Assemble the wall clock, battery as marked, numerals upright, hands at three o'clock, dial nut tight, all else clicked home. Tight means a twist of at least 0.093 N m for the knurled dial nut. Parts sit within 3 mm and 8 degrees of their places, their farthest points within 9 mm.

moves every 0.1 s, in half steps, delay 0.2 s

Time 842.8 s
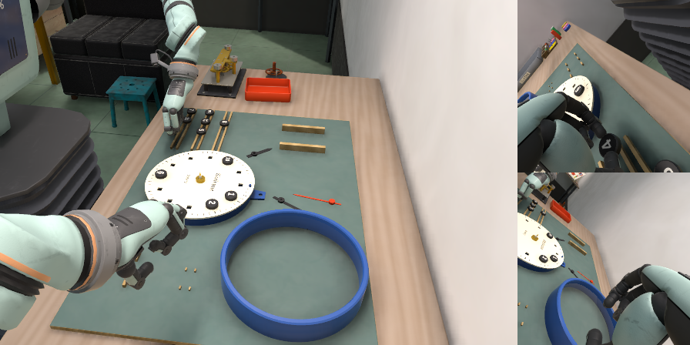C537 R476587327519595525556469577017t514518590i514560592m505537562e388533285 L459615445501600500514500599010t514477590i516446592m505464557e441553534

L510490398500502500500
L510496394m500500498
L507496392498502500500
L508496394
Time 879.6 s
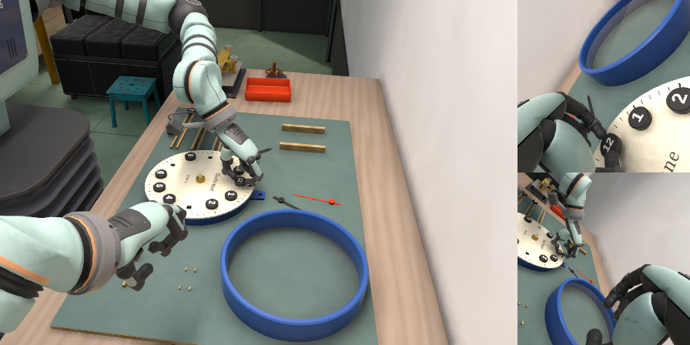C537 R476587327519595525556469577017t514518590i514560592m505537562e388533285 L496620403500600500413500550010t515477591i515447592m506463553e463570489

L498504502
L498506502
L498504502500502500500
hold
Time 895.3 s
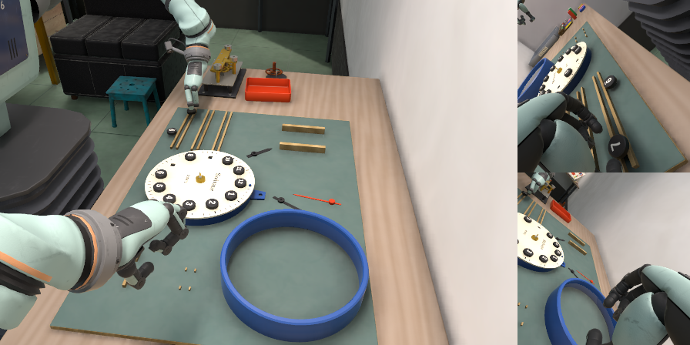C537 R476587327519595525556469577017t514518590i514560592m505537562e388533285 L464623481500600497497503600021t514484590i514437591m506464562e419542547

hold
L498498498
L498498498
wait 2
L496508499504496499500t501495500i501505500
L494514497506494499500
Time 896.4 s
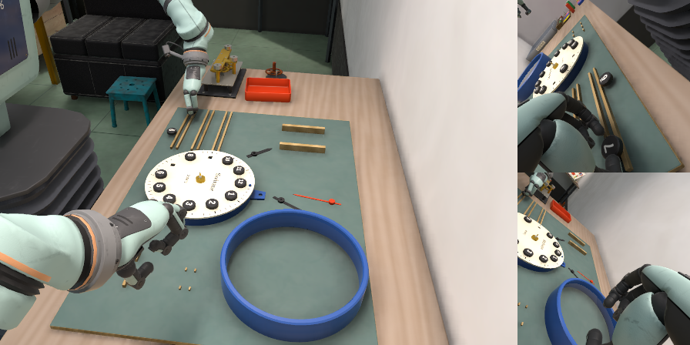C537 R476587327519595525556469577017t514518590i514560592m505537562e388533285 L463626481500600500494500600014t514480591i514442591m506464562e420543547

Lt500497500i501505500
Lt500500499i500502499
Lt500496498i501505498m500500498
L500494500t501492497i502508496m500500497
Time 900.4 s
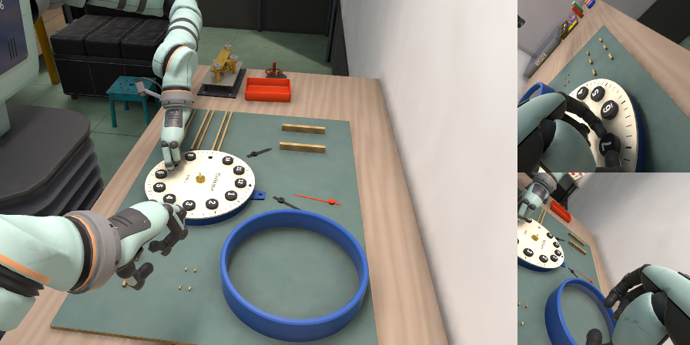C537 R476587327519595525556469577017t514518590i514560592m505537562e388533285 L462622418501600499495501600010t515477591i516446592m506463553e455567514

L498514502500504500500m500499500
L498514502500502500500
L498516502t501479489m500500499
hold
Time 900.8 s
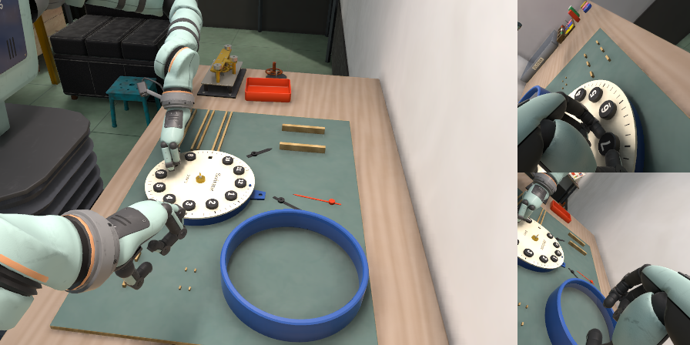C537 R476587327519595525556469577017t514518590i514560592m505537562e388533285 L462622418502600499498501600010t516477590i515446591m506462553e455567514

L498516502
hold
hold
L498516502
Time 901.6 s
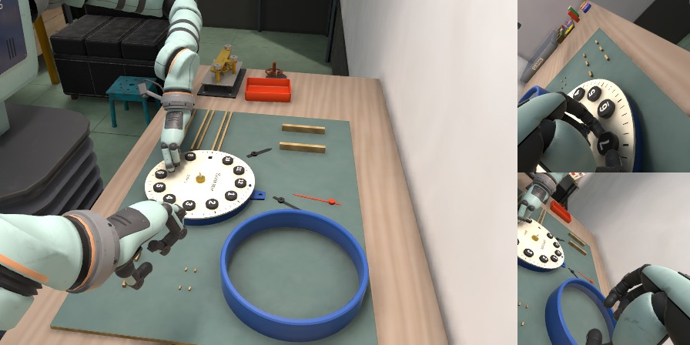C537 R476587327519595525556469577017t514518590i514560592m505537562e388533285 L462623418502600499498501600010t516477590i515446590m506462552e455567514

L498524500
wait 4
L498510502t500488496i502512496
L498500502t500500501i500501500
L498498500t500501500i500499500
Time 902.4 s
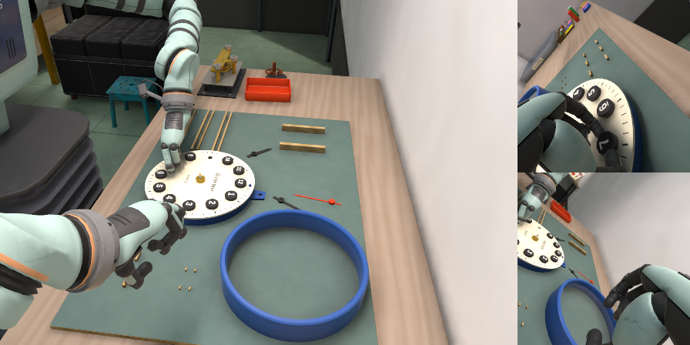C537 R476587327519595525556469577017t514518590i514560592m505537562e388533285 L462623418502600499498501600010t516477590i515446590m506462552e455567514

L498496500t500502499
Lt499503500i499498500
L498496502t499503500i499497500
Lt498506500i499493500m500501504
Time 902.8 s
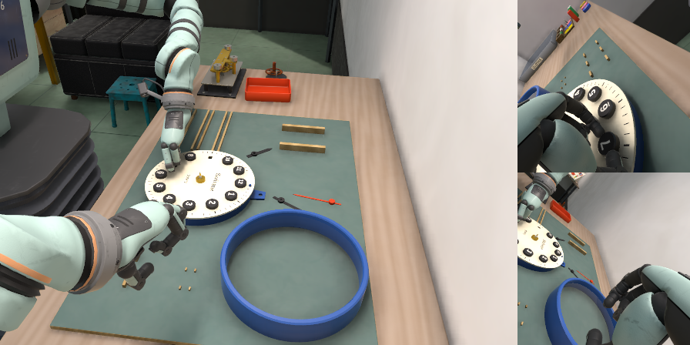C537 R476587327519595525556469577017t514518590i514560592m505537562e388533285 L462622418502600499498501600013t516479590i515445590m506462552e455567514

L498496500t498504500m500501505
L498494500i499496501m500500506
L498492502i500498501m500500505
L498480502m499500505
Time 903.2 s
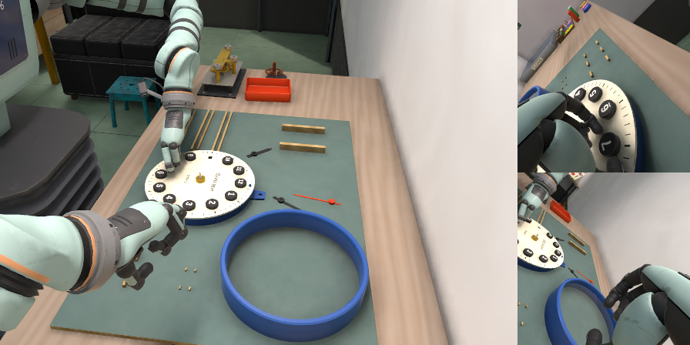C537 R476587327519595525556469577017t514518590i514560592m505537562e388533285 L462622418502600499498501600021t514484590i514438591m506463557e455566514

L499464504
L496452515498496502500
L492448529497488508500m500500501
L486464562494476517500
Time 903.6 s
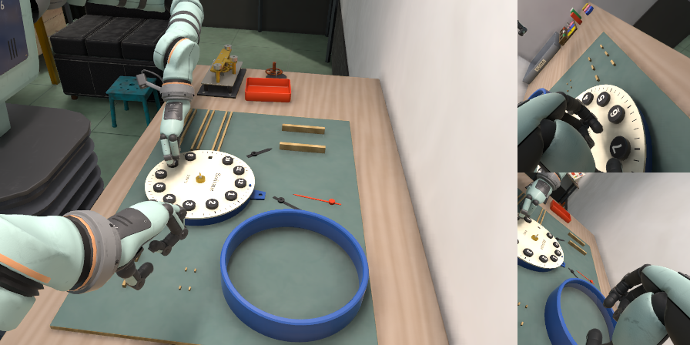C537 R476587327519595525556469577017t514518590i514560592m505537562e388533285 L462615419501600499497501600021t514484590i514437591m505463562e455562516

L482486591489464524500
L480498606486458528500
L480502608486458528500
L480508602485460524500
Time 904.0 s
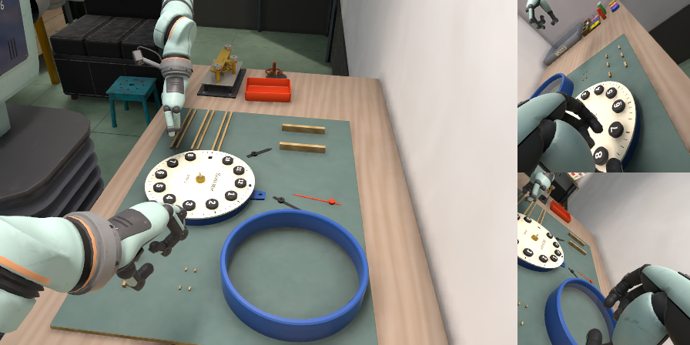C537 R476587327519595525556469577017t514518590i514560592m505537562e388533285 L458611437486599490472506596021t514484590i514437591m505463562e441554534

L482514589485464520500
L488530560490476514500
L494544531495488507500
L497544510
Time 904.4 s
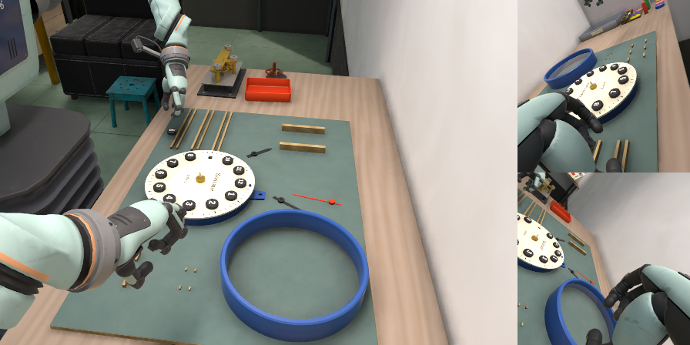C537 R476587327519595525556469577017t514518590i514560592m505537562e388533285 L454614455476594474447510584021t514484590i514437591m505463562e423545545

L498536502
L498520500
hold
hold
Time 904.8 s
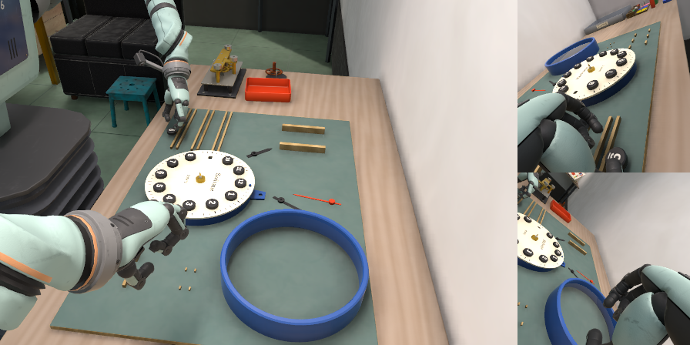C537 R476587327519595525556469577017t514518590i514560592m505537562e388533285 L454622456476593473445510583021t514484590i514437591m505463562e423550545

hold
L496502501515500488500t500498501i500503500e502508498
L494508499531502474500t500495500i500505500e496528501
L496508499536500467500e494548499
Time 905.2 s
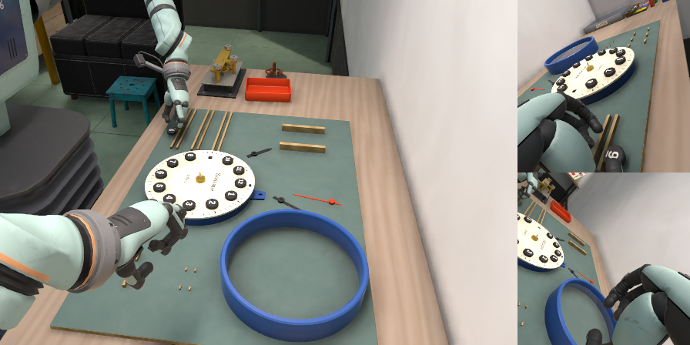C537 R476587327519595525556469577017t514518590i514560592m505537562e388533285 L454623456479595477446508584021t514484590i514438591m505463562e423551545

L500508500532498467500t500496500i500505500
L502508500519498477500i500505500
L500506500i500505500
L498504500t501498500i501505500
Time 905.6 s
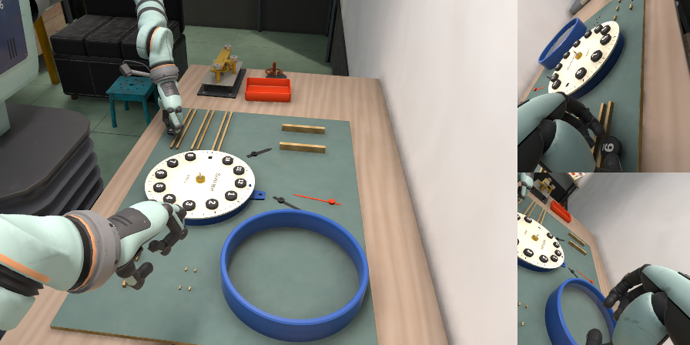C537 R476587327519595525556469577017t514518590i514560592m505537562e388533285 L454626457500600499446501584013t514479590i514444592m505463562e422560545

Li501505500
Lt500499499i500502499
Lt500498499i501503498m500500498
Lt500496499i501505498
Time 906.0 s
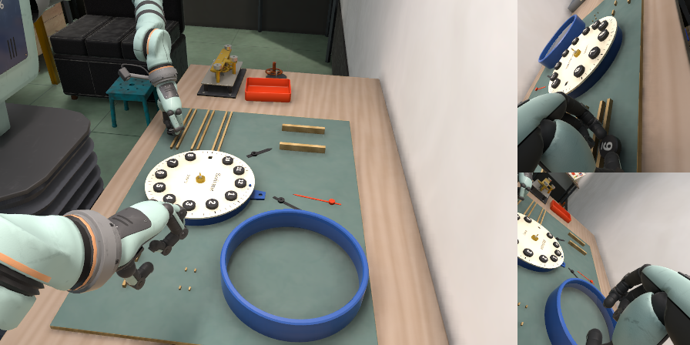C537 R476587327519595525556469577017t514518590i514560592m505537562e388533285 L454626457501600499446501584011t515478590i515447592m505463562e422560545

L498496500t500496499m500500497
L498478500t500496499
L498456500500504500500
L503442495500516500500t500495498i500506497m500500498
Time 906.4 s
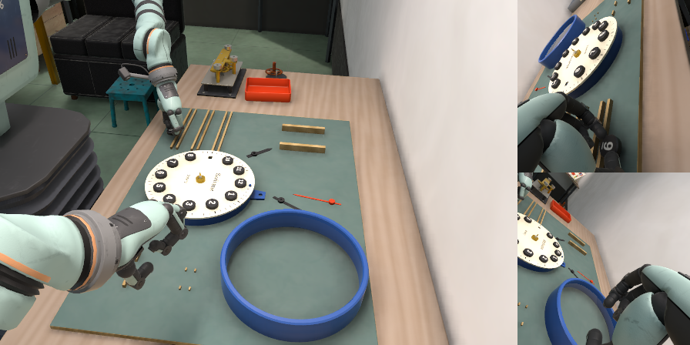C537 R476587327519595525556469577017t514518590i514560592m505537562e388533285 L454624457501600499447501584010t515477591i515447592m505463559e423559545

L509438489500534500500
L515456480502562500500t500493497i501508497m500500498
L522478471500584500500
L528488466498596502500t501491496i502509496m500500498
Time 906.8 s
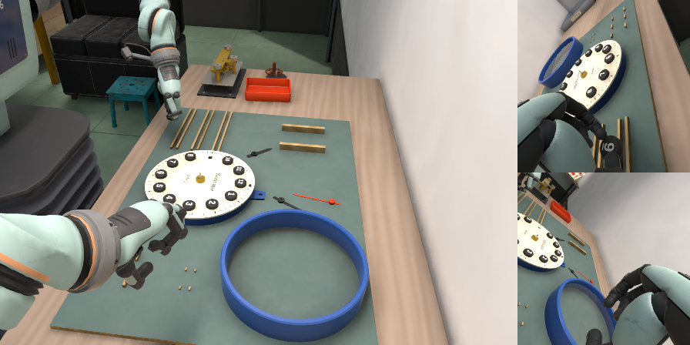C537 R476587327519595525556469577017t514518590i514560592m505537562e388533285 L456613454501600500471500596010t514477591i515447592m505463557e428549543

L526494466498598502500
L523496465498598500500t501490496i502510495m500500498
L521496465498600500500
L521496465498600500500t501489495i502511494m500499498
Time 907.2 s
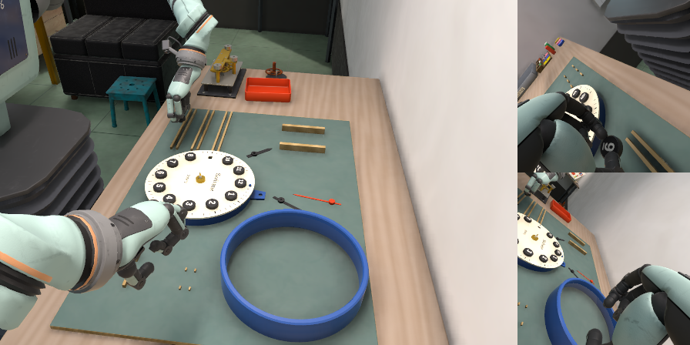C537 R476587327519595525556469577017t514518590i514560592m505537562e388533285 L463612447500600499543501590010t514477591i515447592m505463556e444556531

L524496466500598500500
L526496466502596500500
L524498466502598500500
L524498466500598498500
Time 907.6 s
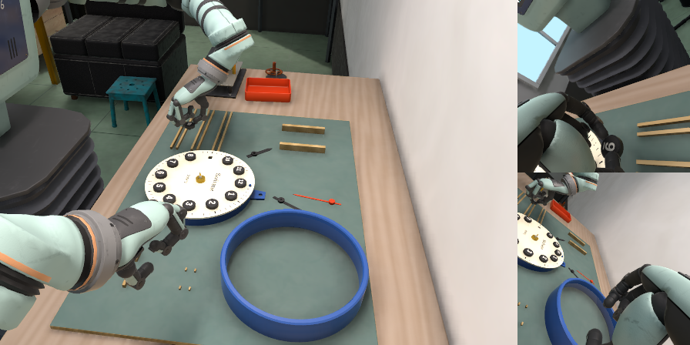C537 R476587327519595525556469577017t514518590i514560592m505537562e388533285 L469612439498600499593502536010t515477591i516447592m505462554e459560509

L524498468500598498500e535476386
L524498468502598498500
L524500468502596498500e514472397
L523508473502590498500e506470410
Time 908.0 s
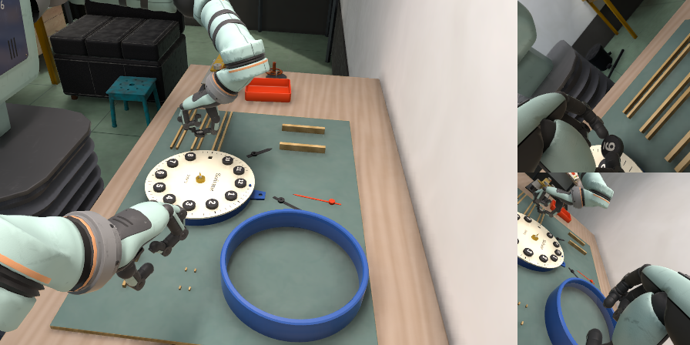C537 R476587327519595525556469577017t514518590i514560592m505537562e388533285 L475612431497600500593502462010t515477591i517447592m505462554e467555484

L519518477500580498500e500476425
L510530486500550498500e497496452
L504534497500520498500e497516478
L501522504
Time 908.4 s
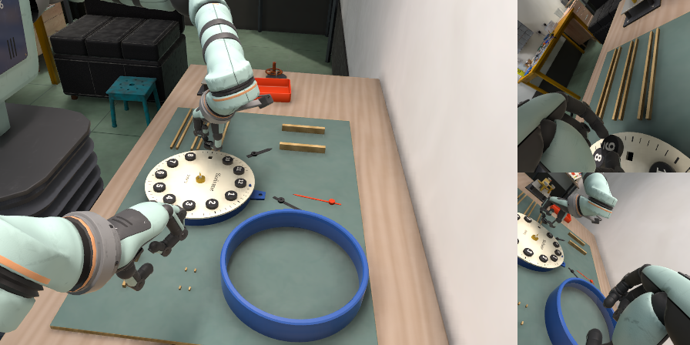C537 R476587327519595525556469577017t514518590i514560592m505537562e388532285 L479617425498600502558503419010t515477591i517447592m505462554e468551468

hold
hold
hold
hold
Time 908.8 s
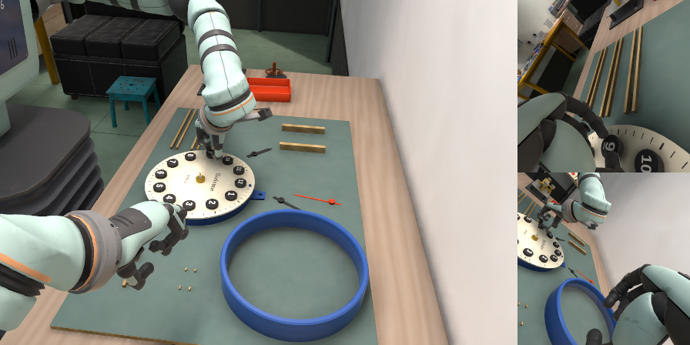C537 R476587327519595525556469577017t514518590i514560592m505537562e388533285 L479620425498600501556502418010t515477591i517447592m505462554e468553468

hold
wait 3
L495496505494496489500
L491496507489494479500
L493496505492496485500
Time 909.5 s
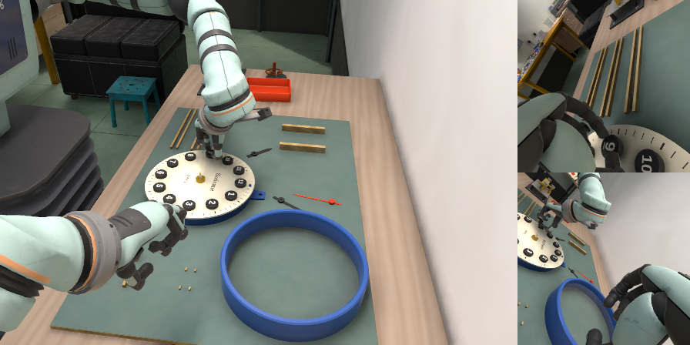C537 R476587327519595525556469577017t514518590i514560592m505537562e388533285 L479620425500600501557501418010t515477591i517447592m505462554e468553470

hold
hold
Lt502489494i500511494m500500499
L498500502
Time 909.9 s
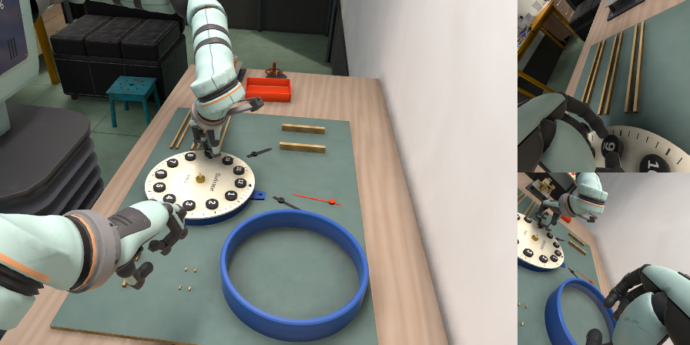C537 R476587327519595525556469577017t514518590i514560592m505537562e388533285 L478619426509600496559492419010t515477591i517447592m505462554e468553473

L499504504
L499506504500506500500
L498504502500510500500
hold
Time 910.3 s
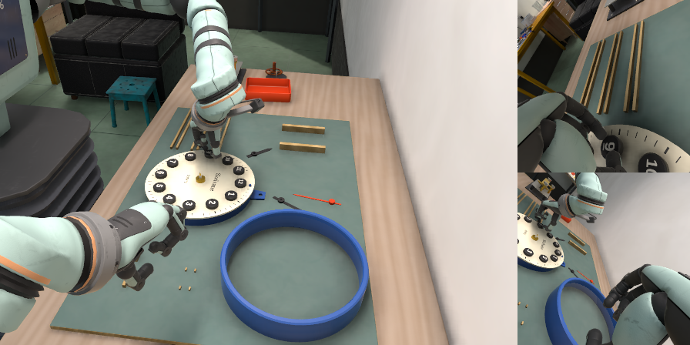C537 R476587327519595525556469577017t514518590i514560592m505537562e388533285 L478620426508600496558492419010t516477591i515447592m505462553e468554473

L499500504500502500500
hold
hold
L499504504500502500500t500483491i503516491
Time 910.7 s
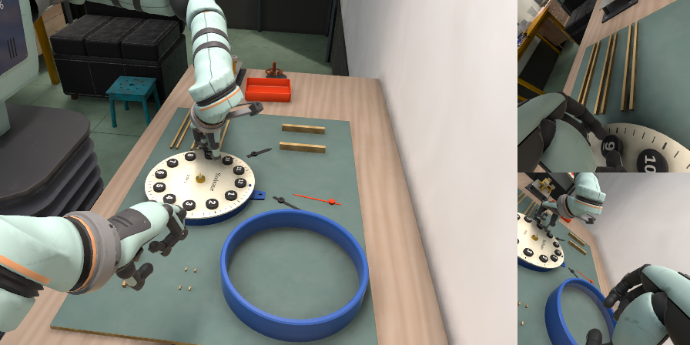C537 R476587327519595525556469577017t514518590i514560592m505537562e388533285 L478621426508600496555492417010t516477591i515447592m505462553e468555473

L499508504500508500500t502477487i505521486
L501514504500508500500
L501518504i504522485
L500518502t502477487
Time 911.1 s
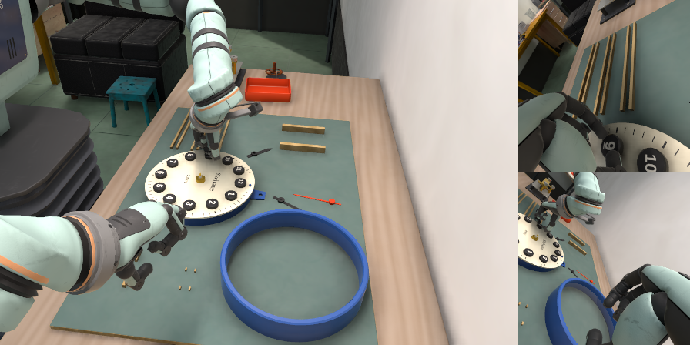C537 R476587327519595525556469577017t514518590i514560592m505537562e388533285 L478621426508600496552492415010t516477591i516447592m505462553e468555473

L500520502
L500522502
hold
L501522504
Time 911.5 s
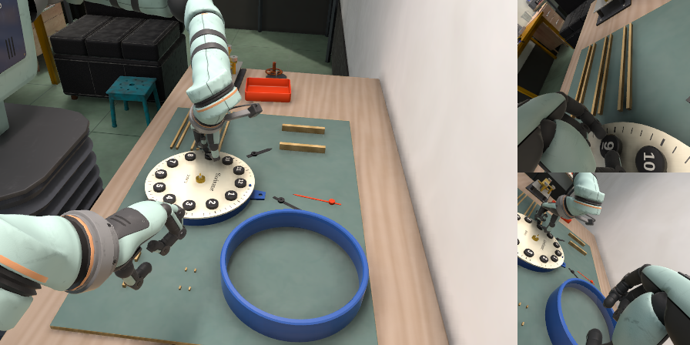C537 R476587327519595525556469577017t514518590i514560592m505537562e388533285 L479621426508600496551492414010t515477590i515446591m505462553e468556472

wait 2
L499510504t500488495i502513494
L499498504t500500501i500501500
L498496502t500501500i500499500
L498496502t500502500i500498500
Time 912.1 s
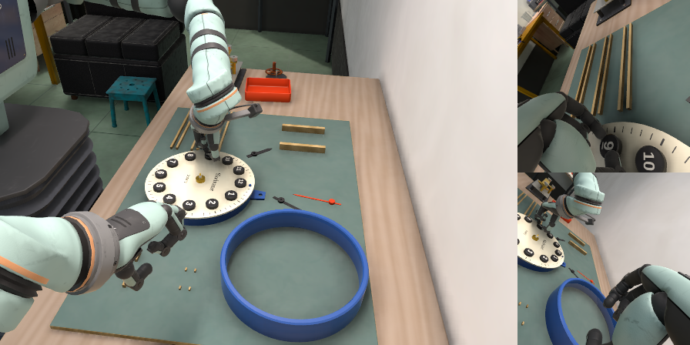C537 R476587327519595525556469577017t514518590i514560592m505537562e388533285 L479621426508600496551492414010t515477591i515446592m505462553e468555473

Lt500504501i500498500
L496494503t500504500i500497500
L498494502t499503500i499495500m500501504
Lm500500505
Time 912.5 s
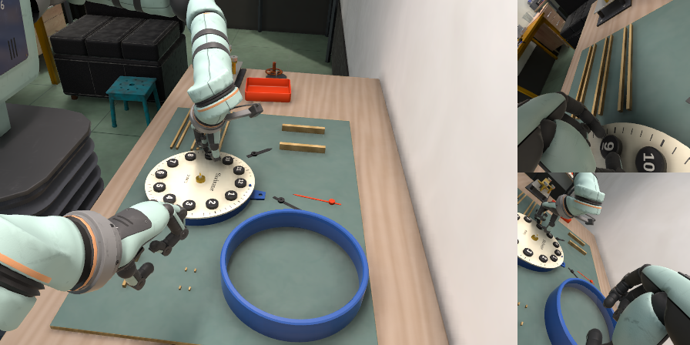C537 R476587327519595525556469577017t514518590i514560592m505537562e388533285 L478621426508600496551492415015t515480591i515444591m505462553e468555473

L500496502m500500505
L498494502m500500505
L498484502i500499500m500500504
L498474502m500501504
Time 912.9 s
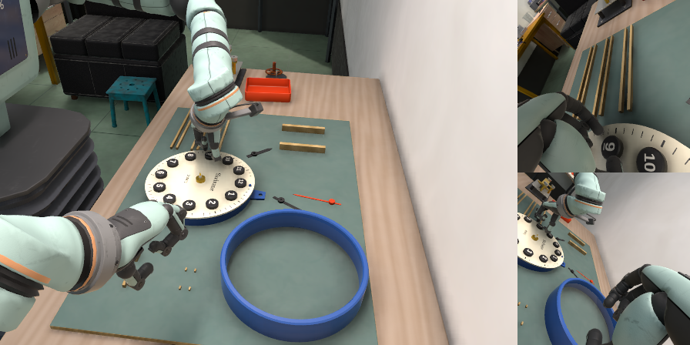C537 R476587327519595525556469577017t514518590i514560592m505537562e388533285 L479620426508600496551493415018t514482591i514440592m505463558e468554473

L496472503
L496474503
L498482502
hold
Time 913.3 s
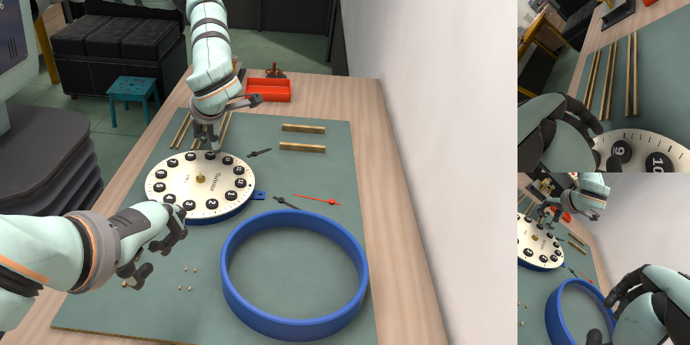C537 R476587327519595525556469577017t514518590i514560592m505537562e388533285 L478615426508600496551492415018t514482591i514439592m505464562e468550473

hold
hold
L503496504500482500500t500499500i500501500
L509496507500460500500t500493498i501506498m500500499
L515496510500436502500t500497500i500502500m500499500
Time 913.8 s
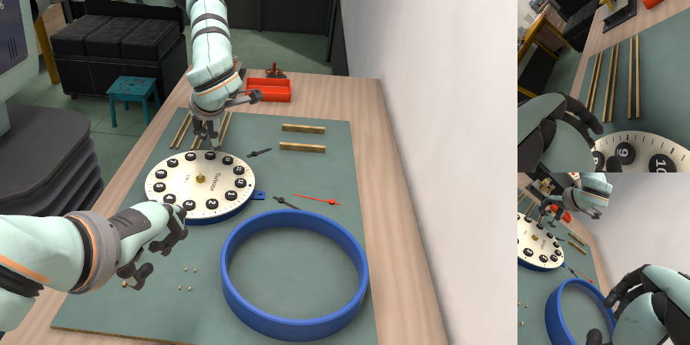C537 R476587327519595525556469577017t514518590i514560592m505537562e388533285 L479614426508600496553493416018t514482591i514439592m505464562e468549473

L520496511501418504500t500494498i501505498
L524494513501408504500t501488496i502511496m500500498
L526494515498402502500t500501500i500502500m500500501
L524494515498402502500t501496499i501506499m500500499
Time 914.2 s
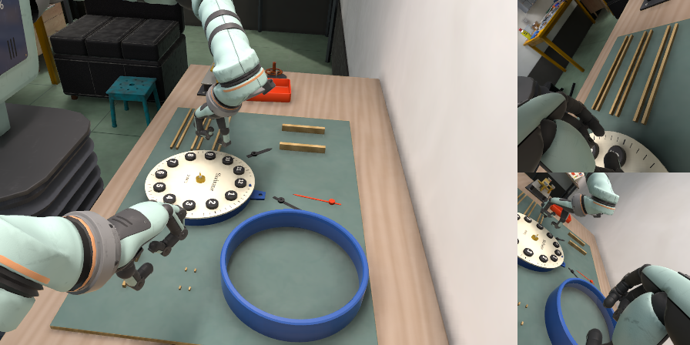C537 R476587327519595525556469577017t514518590i514560592m505537562e388533285 L483614428507600501589494454011t514477590i515444590m505463562e468548476

L524494515498402502500t500507503i499493503m500500502
L526494515496404503500i499495502m500500501e489524564
L524494515496404503500e484536573
L525494517496402503500
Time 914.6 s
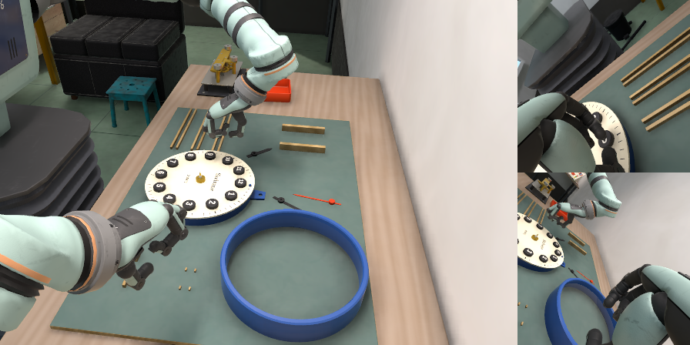C537 R476587327519595525556469577017t514518590i514560592m505537562e388533285 L489613430503600504596496528007t515474590i515447590m505463562e467551489

L524494515496402501500
L524494515496402499500
L524494515496402499500e471484567
L524496515496404499500e473472556
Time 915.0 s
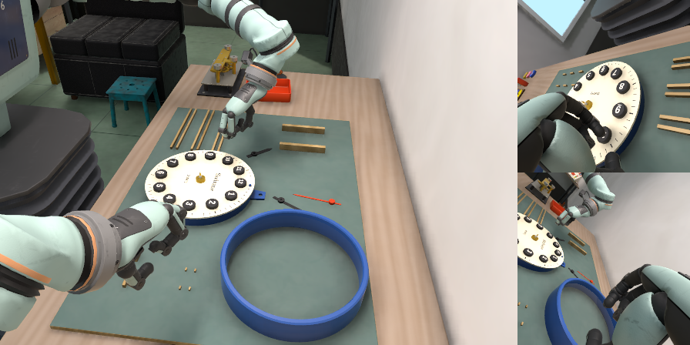C537 R476587327519595525556469577017t514518590i514560592m505537562e388533285 L495612433499600503551498586012t515478591i514443592m505463562e462553506

L522500515495404497500e478462543
L520510513497408496500
L518520512497418496500
L511534507497448496500
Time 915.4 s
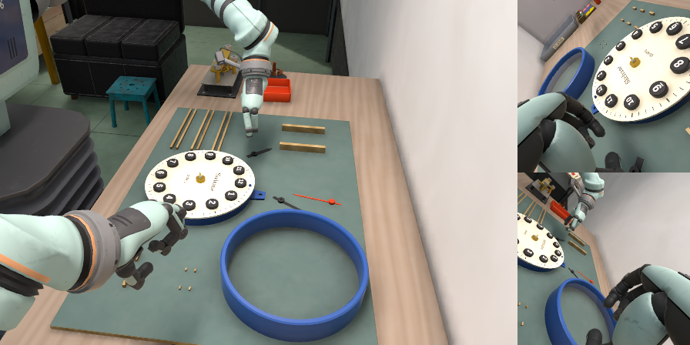C537 R476587327519595525556469577017t514518590i514560592m505537562e388532285 L501613436499600499479500598012t515478591i514443592m505463562e457544516

L502544502498476498500
L500546500
L498540502
L496522503
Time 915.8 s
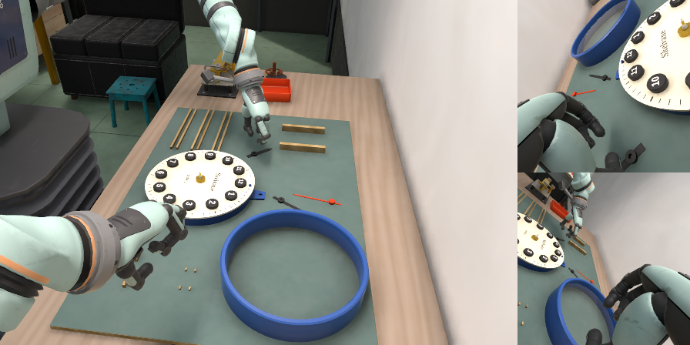C537 R476587327519595525556469577017t514518590i514560592m505537562e388533285 L503621437501600498447502585012t515478591i514443592m505463562e458545514

hold
L496498501
L496498501500498500500
hold
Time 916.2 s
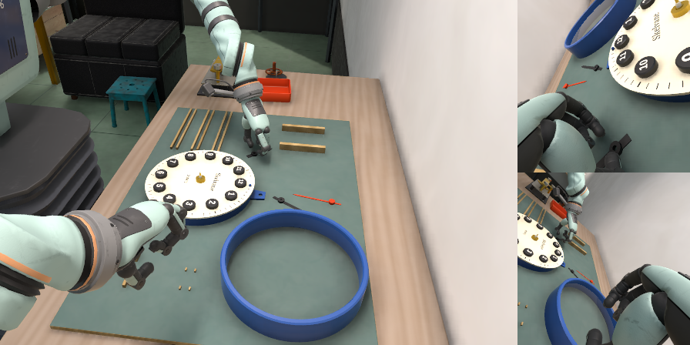C537 R476587327519595525556469577017t514518590i514560592m505537562e388533285 L503626437501600498447502585012t515478591i514443592m505463562e458547514

hold
L498504500500500498500
L498510500502502498500
L498510500
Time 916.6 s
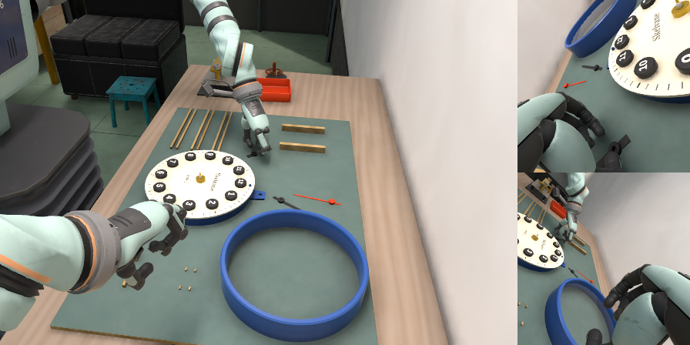C537 R476587327519595525556469577017t514518590i514560592m505537562e388533285 L503626437501600498447502585012t515478591i514443592m505463562e458548514

L498510500
hold
hold
L498500500t499501500
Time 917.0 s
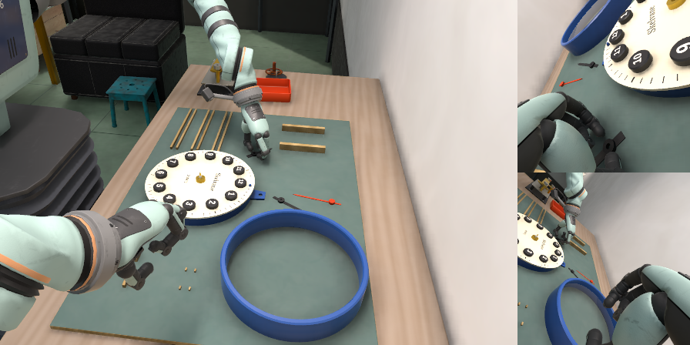C537 R476587327519595525556469577017t514518590i514560592m505537562e388533285 L503628437502600499447502585012t515478591i514443592m505463562e458549513

hold
Lt500497500i500503500
Lt500495500i500505500
hold
Li500505500
Li500505500
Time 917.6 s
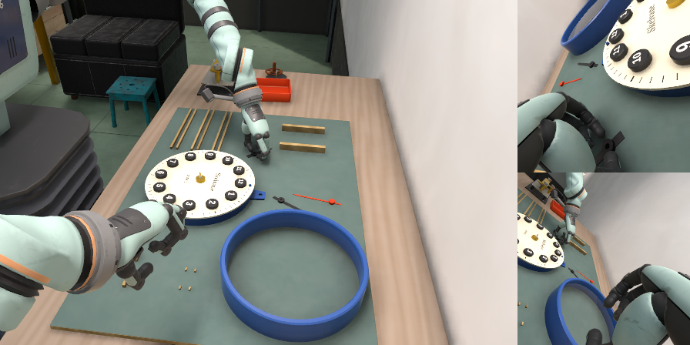C537 R476587327519595525556469577017t514518590i514560592m505537562e388533285 L503628437502600499447502585008t514475590i515446591m505463562e458549513

Lt500498500
Lt500498500i500505500
Lt500499500i500501500
Lt500500499i500502499m500500499
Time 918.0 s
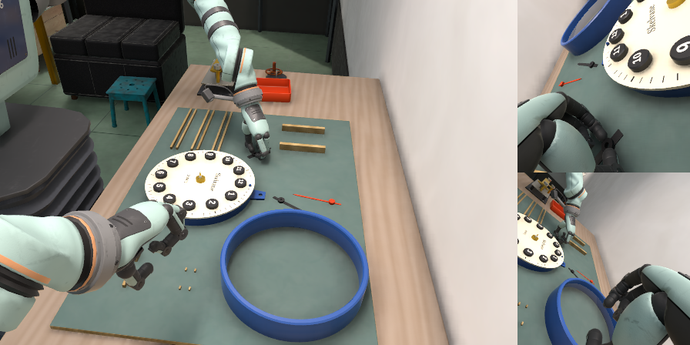C537 R476587327519595525556469577017t514518590i514560592m505537562e388533285 L503628437502600498447502585004t514473591i515450592m505463562e458549513

Lt501498498i501504498m500500497
hold
Lt501496499i501505499m500500497
Lm500500497
hold
